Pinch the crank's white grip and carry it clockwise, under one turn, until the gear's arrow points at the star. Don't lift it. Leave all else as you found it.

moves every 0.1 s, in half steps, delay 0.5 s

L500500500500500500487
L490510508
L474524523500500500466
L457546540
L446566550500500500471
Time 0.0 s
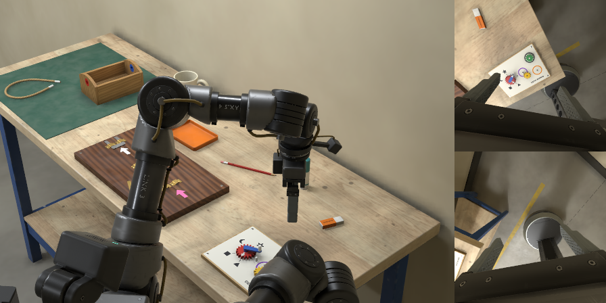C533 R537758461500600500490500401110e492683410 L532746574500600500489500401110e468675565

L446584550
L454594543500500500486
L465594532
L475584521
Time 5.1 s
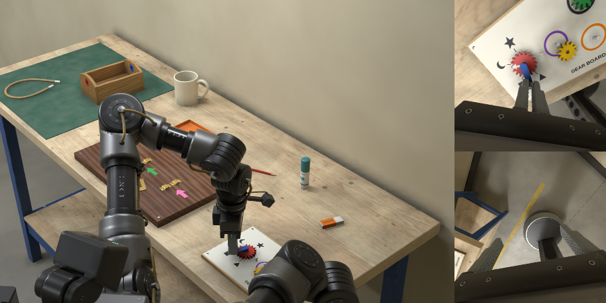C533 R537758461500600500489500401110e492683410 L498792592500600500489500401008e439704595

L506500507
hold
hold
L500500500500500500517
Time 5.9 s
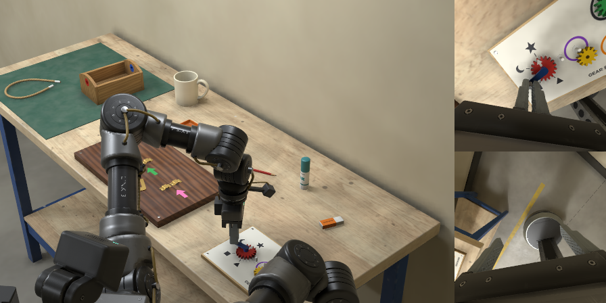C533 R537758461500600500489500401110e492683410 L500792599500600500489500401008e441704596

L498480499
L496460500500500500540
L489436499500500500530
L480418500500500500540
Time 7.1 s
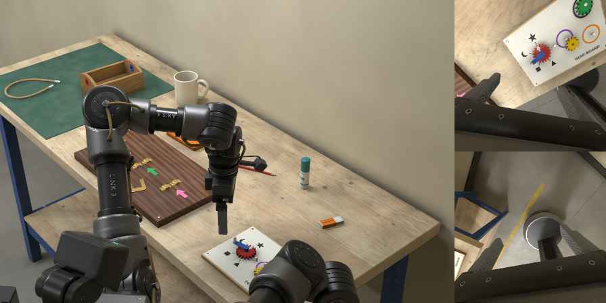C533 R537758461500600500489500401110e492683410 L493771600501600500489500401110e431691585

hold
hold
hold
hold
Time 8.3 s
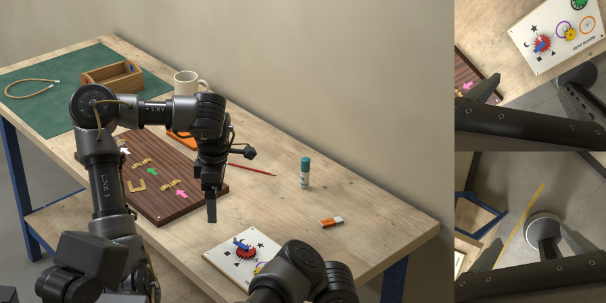C533 R537758461500600500489500401110e492683410 L489766600500600500489500401110e429690583

done
